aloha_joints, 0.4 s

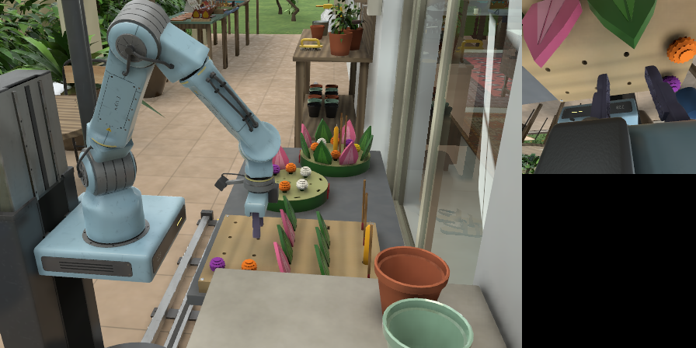R joints 48 30 49 127 -49 44 16, 439 -61 73, -1 1 -100, 0 -100 -1, 41. Torso joints 483. Base. Camera 576 -1049 629, -12 91 -40, 99 13 -1
[0.830, 0.528, 0.848, 2.223, -0.850, 0.775, 0.283, 0.57, 0.483, 0.000, 0.000, 0.000]

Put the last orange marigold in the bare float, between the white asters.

[0.993, 0.567, 0.808, 2.200, -0.892, 0.758, 0.119, 0.57, 0.483, 0.000, 0.000, 0.000]
